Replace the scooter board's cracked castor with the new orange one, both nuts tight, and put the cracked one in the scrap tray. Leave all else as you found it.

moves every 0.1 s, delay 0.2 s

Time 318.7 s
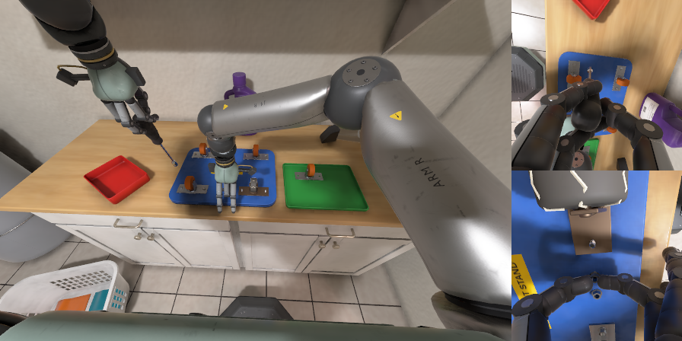C548 R473630343500600500494500400004t500487629i523583643m500508631r477587641e535528312 L425559348497597525499475597024t500510644i523497647m500469646r477511641e386489268

Rt500498500m500501500
Rt500496500i500507496m500505500r500506496
Rt500494500i500512492m500508500r500510493
Ri500512492m500508500r500510493
Rt500497500i500511492r500509493
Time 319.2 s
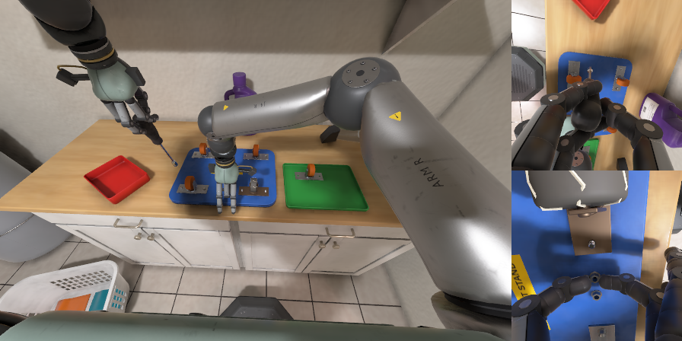C548 R473630343500600500494500400009t500484629i523587641m500511631r477590639e535528312 L425559348497597525499475597024t500510644i523497647m500469646r477511641e386489268

R501499498i500508494r500507494
hold
Ri500503497
R501498499r500503497
R501493499i500501499
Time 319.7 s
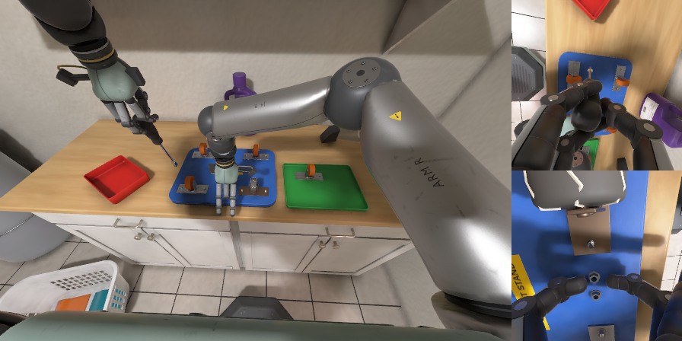C548 R473630343500600500494500400020t500480629i523602630m500518631r477600632e535528312 L425559348497597525499475597024t500510644i523497647m500469646r477511641e386489268

R502486499500502500500t500499500i500502498m500502500r500504497
R505477499500509500500t500495500m500505500
R509470498500517500500t500492501i500504496m500508500r500503497
R514467498500526500500t500489500i500503497m500510500r500501499e515484497
R517468498500532500500i500503498m500508500e516482496
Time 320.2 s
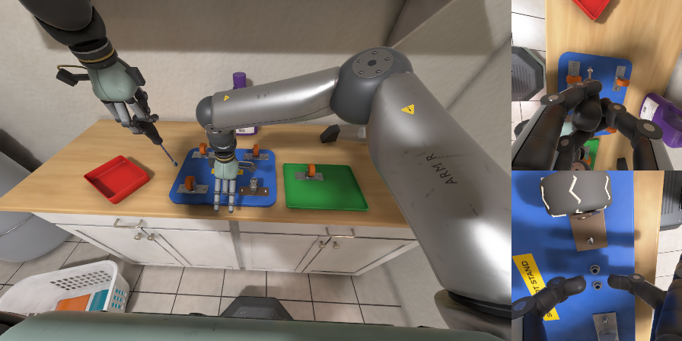C548 R474623343500600500485500401025t500478629i523599633m500521631r477602629e537525311 L425559348497597525499475597024t500510644i523497647m500469646r477511641e386489268

R517474499500534500500e515485496
R517481498500535500500i500504496e514487496
R517490498500535500500i500502498e514492498
R517496499500536500500e515497500
R517499499499535501500e513498500
